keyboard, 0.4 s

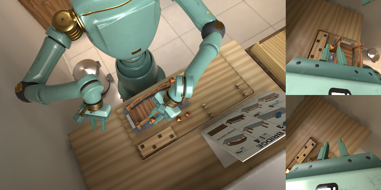R -261 718 111, -9 83 -55, -98 1 17, 30. L -35 746 151, -55 73 -39, -57 1 82, 22. Base. Camera 923, -10 94 33, 99 11 0

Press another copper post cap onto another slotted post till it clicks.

L> a45 f18 e5 x22
